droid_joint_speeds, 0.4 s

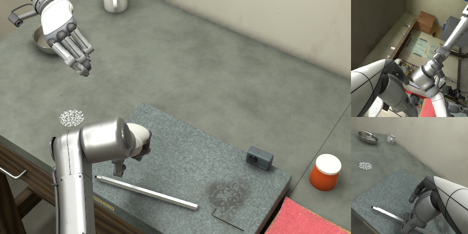R joints 83 37 -51 108 79 -77 33, 608 61 155, -6 4 -100, 58 81 0, 15, tips 16 29 122, 18 73 124, 7 47 80, -11 43 71. L joints 164 71 -139 105 -154 -33 -99, 548 97 403, 52 -46 -71, 8 86 -50, 20, tips 16 -25 122, 17 -76 123, 7 -47 80, -11 -43 71. Torso joints 633. Camera 565 -689 1092, 14 67 -73, 98 -18 2

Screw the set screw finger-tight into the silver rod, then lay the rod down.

done
